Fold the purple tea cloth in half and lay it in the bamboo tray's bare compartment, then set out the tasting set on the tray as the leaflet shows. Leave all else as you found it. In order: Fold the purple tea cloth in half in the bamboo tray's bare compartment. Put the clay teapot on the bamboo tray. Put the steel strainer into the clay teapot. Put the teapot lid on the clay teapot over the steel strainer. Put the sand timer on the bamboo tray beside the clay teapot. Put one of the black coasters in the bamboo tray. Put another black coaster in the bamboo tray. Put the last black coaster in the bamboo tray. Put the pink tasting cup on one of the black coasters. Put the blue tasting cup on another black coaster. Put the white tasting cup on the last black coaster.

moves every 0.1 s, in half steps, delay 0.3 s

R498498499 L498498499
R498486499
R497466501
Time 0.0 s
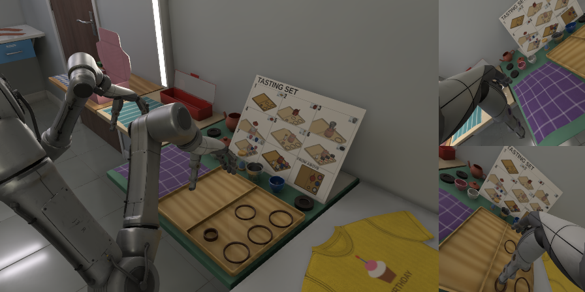C531 R490637437500600500578500563104t509490633i525612635m507613635r489613631e452637353 L423630502500600500422500437104t509510633i525388635m506387635r489387631e351647477

R497454501
R497452501
R498462499
hold
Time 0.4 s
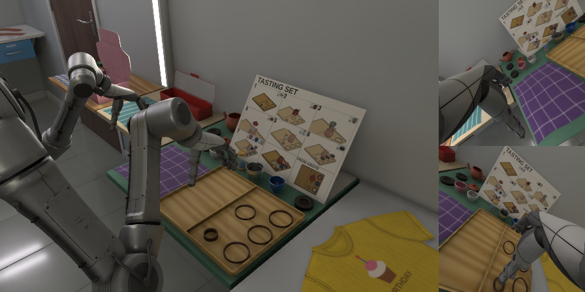C531 R490632437500600500578500563104t509490633i525612635m507613635r489613631e454637354 L423629502500600500422500437104t509510633i525388635m506387635r489387631e351647477

hold
hold
hold
hold
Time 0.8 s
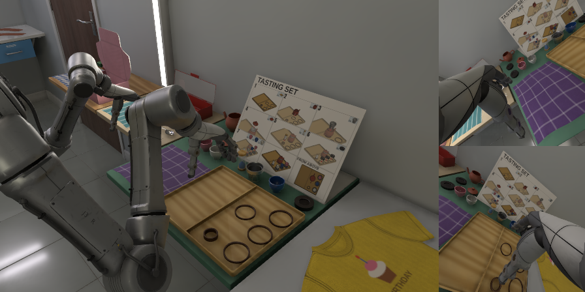C531 R490626437500600500578500563104t509490633i525612635m507613635r489613631e457635358 L423629502500600500422500437104t509510633i525388635m506387635r489387631e351647477

R496498500
hold
R496496500
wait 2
B500499499
B502490495
B505476488
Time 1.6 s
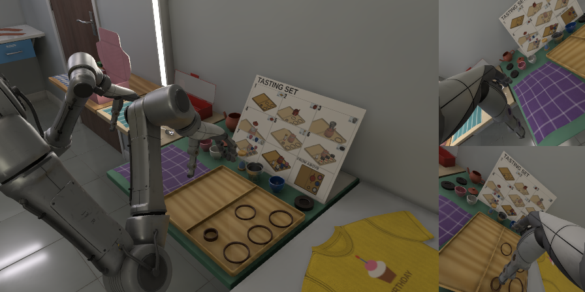C531 R490626437500600500578500563104t509490633i525612635m507613635r489613631e457635358 L423629502500600500422500437104t509510633i525388635m506387635r489387631e351647477

B507461481
B509451475
B510445472
B510446473
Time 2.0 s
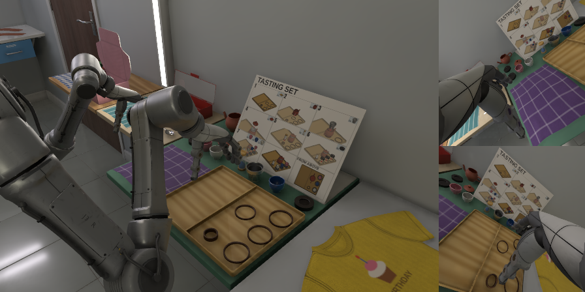C531 R494626431500600499579500561104t509490633i525612635m507613635r489613631e460635354 L429630498500600499421500439104t509510633i525388635m506387635r489387631e356647474

B508453476
B506465482
B503481490
hold
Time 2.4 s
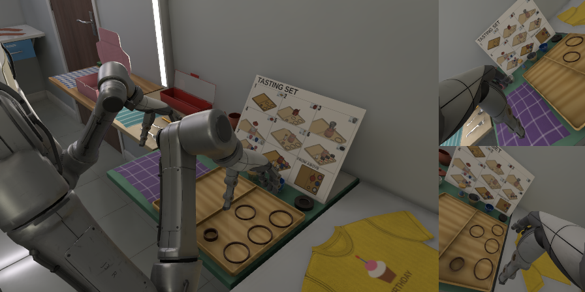C531 R515627403499600500584500554104t509490633i525612635m507613635r489613631e473635331 L455629474499600500416500446104t509510633i525388635m506387635r489387631e378647459

hold
hold
hold
hold
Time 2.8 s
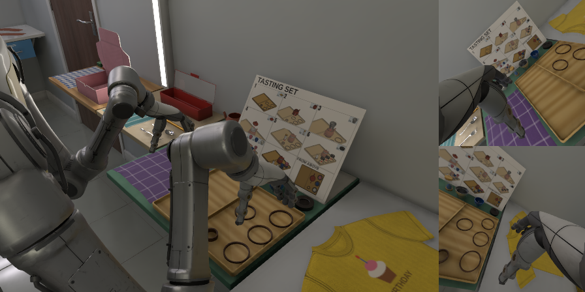C531 R519626394500600500585500552104t509490633i525612635m507613635r489613631e478635320 L462629467500600500415500448104t509510633i525388635m506387635r489387631e387647452

hold
hold
hold
L498500501
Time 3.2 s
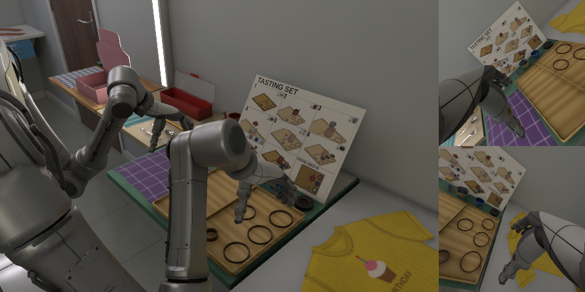C531 R520626394500600500585500552104t509490633i525612635m507613635r489613631e477635320 L462629467500600500415500448104t509510633i525388635m506387635r489387631e387647452

R498508499e502510501 L498510499e502510501
R498526499e502526501 L498524499e502526501
R498538499e501540502 L498536499e502538501
R498538499e501540502 L498538499e504540501
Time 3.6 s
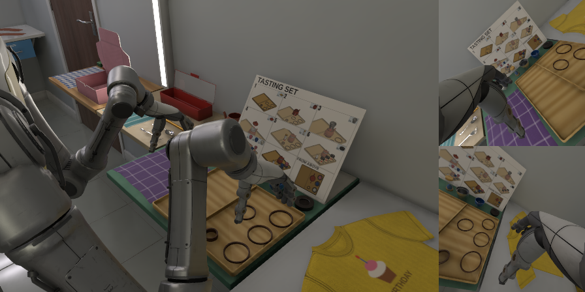C531 R519626394500600500585500552104t509490633i525612635m507613635r489613631e478635320 L462630468500600500415500448104t509510633i525388635m506387635r489387631e387647452

R498528501e503532503 L498530501e504532501
R498512501 Le502516501
hold
hold
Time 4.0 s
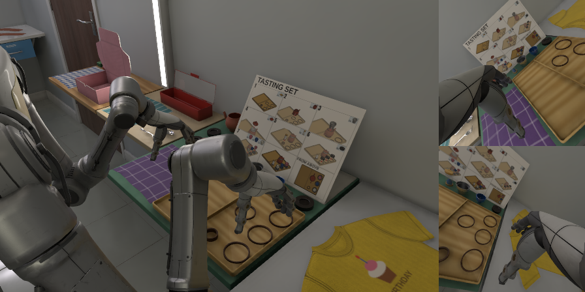C531 R519635394500600500585500552104t509490633i525612635m507613635r489613631e477642320 L462638467500600500415500448104t509510633i525388635m506387635r489387631e387654452

hold
L498500499
hold
Lr500502500
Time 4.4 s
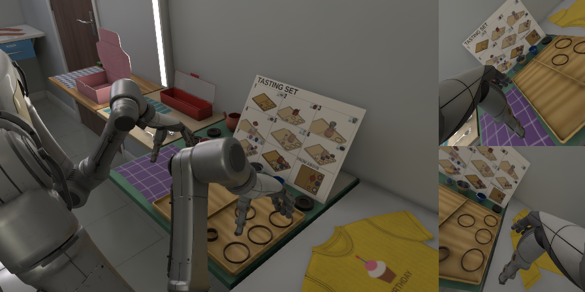C531 R519635394500600500585500552104t509490633i525612635m507613635r489613631e478644320 L462638468500600500415500448104t509510633i525388635m506387635r489387631e387656452

Lr499521500
Li501500500r499555485
Lr500562458
Lr501542444
Lr502514459
hold
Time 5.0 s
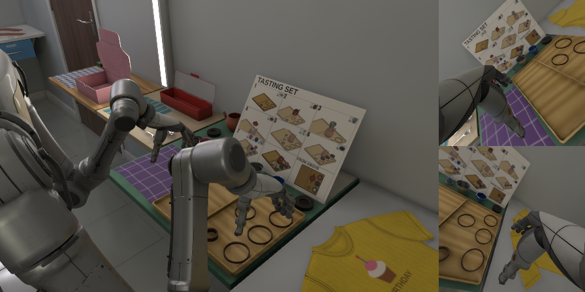C531 R519635394500600500585500552104t509490633i525612635m507613635r489613631e478644320 L462638468500600500415500448104t509510633i525388635m506387635r488415630e387656452

Lr501500495
Lr500500498
Rr500498500
Rr499479500
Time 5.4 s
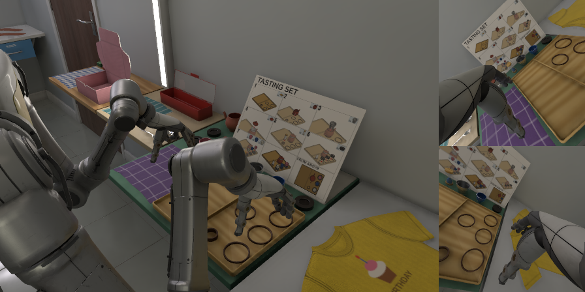C531 R519635394500600500585500552104t509490633i525612635m507613635r489613631e478644320 L462638468500600500415500448104t509510633i526388635m506387635r489457574e387656452

Ri501500500r499445485
Rr500438458
Rr501458444
Rr502486459
hold
